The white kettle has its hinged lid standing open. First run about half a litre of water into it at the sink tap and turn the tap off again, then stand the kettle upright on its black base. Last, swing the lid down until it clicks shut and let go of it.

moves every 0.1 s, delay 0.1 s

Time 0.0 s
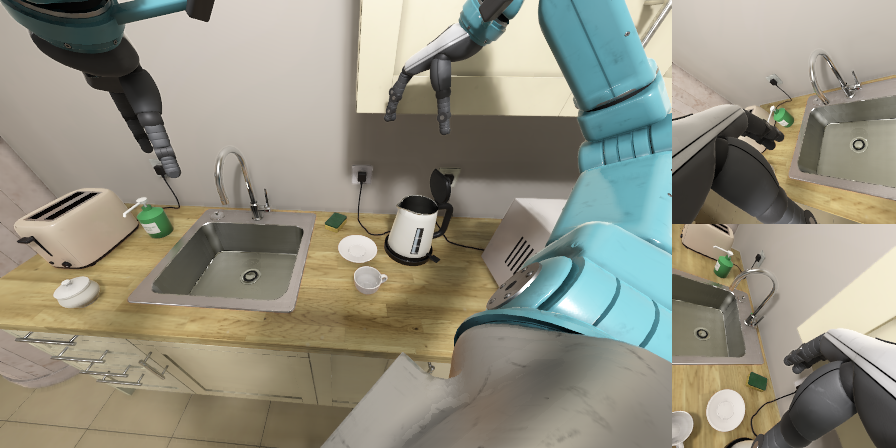C538 R536527364500600500434500575096t515488623i521606624m504606625e598529324 L441528324500600500567500425096t515512623i521394624m504394625e420502247

hold
R500502500 L500502500e499506502
R500508500e500507500 L500508500e497518507
R499516501e500514500 L499516501e496530510
R499522501e499522501 L499523501e496536511
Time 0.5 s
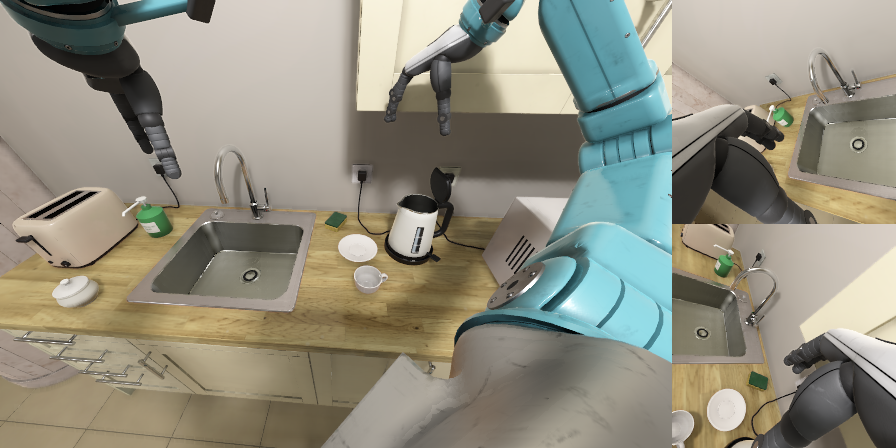C538 R536527364500600500434500575096t515488623i521606624m504606625e599528324 L442528324500600500567500425096t515512623i521394624m504394625e420504248

R500527501e498529504 L500528501e496540511
R500528501e497531505 L500528501e496539510
R500525500e497528505 L500525500e497535509
R500522500e497524504 L500522500e498531508
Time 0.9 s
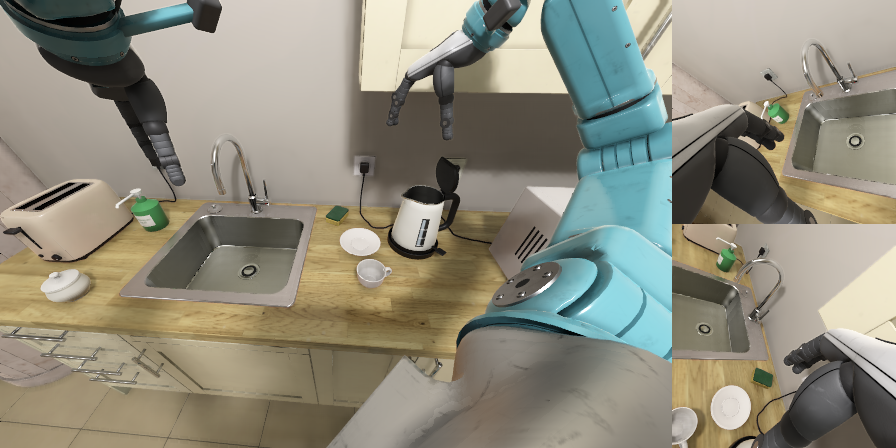C538 R537529363500600500434500575096t515488623i521606624m504606625e599530323 L443530323500600500567500425096t515512623i521394624m504394625e419510251

R500520500e497522503 L500520500e499528508
R500520500e497523504 L500521500e499529508
R500522500e496526505 L500522500e499531508
R500522500e496526505 L500522500e499531509
